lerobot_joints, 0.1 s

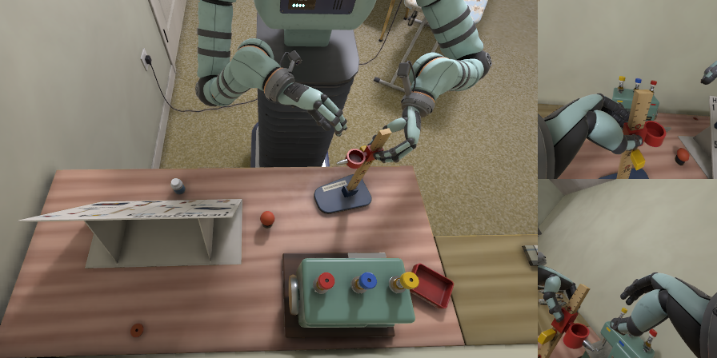R joints 34 13 -15 127 54 -71 37, 481 2 309, 37 65 -66, 64 34 69, 33, tips 12 17 104, 20 62 106, 5 62 106. L joints 27 46 -22 132 48 -69 113, 484 114 230, 27 -78 -57, -96 -28 -6, 15, tips 13 -23 105, 20 -51 105, 4 -50 105. Torso joints 237. Base. Camera 829 -129 757, -46 1 -89, 0 100 1
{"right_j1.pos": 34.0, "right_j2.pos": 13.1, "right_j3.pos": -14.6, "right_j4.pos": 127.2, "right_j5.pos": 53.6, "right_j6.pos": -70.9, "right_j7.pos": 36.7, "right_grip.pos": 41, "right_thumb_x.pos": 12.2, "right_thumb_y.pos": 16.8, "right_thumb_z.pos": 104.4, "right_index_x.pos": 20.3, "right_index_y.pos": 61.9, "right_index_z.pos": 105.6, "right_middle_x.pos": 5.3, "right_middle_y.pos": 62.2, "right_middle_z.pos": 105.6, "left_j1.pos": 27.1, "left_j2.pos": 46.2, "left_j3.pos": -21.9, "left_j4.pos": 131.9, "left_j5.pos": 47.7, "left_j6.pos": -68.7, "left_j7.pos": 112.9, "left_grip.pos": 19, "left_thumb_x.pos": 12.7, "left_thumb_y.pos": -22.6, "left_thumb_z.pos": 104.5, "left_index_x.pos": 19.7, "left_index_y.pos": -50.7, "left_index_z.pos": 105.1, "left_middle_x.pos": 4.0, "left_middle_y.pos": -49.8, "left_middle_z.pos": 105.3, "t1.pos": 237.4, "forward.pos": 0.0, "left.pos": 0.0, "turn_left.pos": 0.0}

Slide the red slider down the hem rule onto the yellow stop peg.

{"right_j1.pos": 34.0, "right_j2.pos": 13.1, "right_j3.pos": -14.6, "right_j4.pos": 127.2, "right_j5.pos": 53.6, "right_j6.pos": -70.9, "right_j7.pos": 36.6, "right_grip.pos": 41, "right_thumb_x.pos": 12.4, "right_thumb_y.pos": 16.3, "right_thumb_z.pos": 104.4, "right_index_x.pos": 20.3, "right_index_y.pos": 62.0, "right_index_z.pos": 105.6, "right_middle_x.pos": 5.3, "right_middle_y.pos": 62.7, "right_middle_z.pos": 105.7, "left_j1.pos": 26.3, "left_j2.pos": 45.5, "left_j3.pos": -22.5, "left_j4.pos": 131.3, "left_j5.pos": 46.3, "left_j6.pos": -67.6, "left_j7.pos": 112.2, "left_grip.pos": 0, "left_thumb_x.pos": 13.2, "left_thumb_y.pos": -41.6, "left_thumb_z.pos": 98.6, "left_index_x.pos": 18.1, "left_index_y.pos": -41.8, "left_index_z.pos": 102.2, "left_middle_x.pos": 5.0, "left_middle_y.pos": -39.8, "left_middle_z.pos": 100.9, "t1.pos": 237.5, "forward.pos": 0.0, "left.pos": -0.1, "turn_left.pos": 0.0}
